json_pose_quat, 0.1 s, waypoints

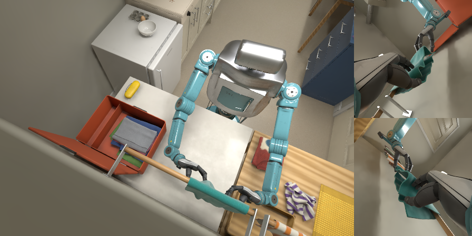R 733 -10 304, 84 48 26, -55 72 42, 43, tips 20 36 124, 21 94 125, 4 95 125. L 730 175 311, 86 -44 26, 51 75 -42, 43, tips 19 -36 125, 21 -94 125, 4 -94 125. Base. Camera 863 -54 1278, -37 -18 -91, -46 89 2
{"right": {"position": [0.733, -0.010, 0.304], "rotation": [0.700, -0.022, 0.608, 0.373], "gripper": 0.043, "thumb": [0.020, 0.036, 0.124], "index": [0.021, 0.094, 0.125], "middle": [0.004, 0.095, 0.125]}, "left": {"position": [0.730, 0.175, 0.311], "rotation": [0.711, 0.006, 0.607, -0.356], "gripper": 0.043, "thumb": [0.019, -0.036, 0.125], "index": [0.021, -0.094, 0.125], "middle": [0.004, -0.094, 0.125]}, "base": [0.000, 0.000, 0.000]}

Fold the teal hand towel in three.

{"right": {"position": [0.699, -0.005, 0.306], "rotation": [0.700, -0.079, 0.571, 0.422], "thumb": [0.020, 0.037, 0.124]}, "left": {"position": [0.696, 0.169, 0.313], "rotation": [0.708, 0.066, 0.574, -0.406], "thumb": [0.020, -0.037, 0.125], "middle": [0.004, -0.095, 0.125]}, "base": [-0.001, 0.000, 0.000]}
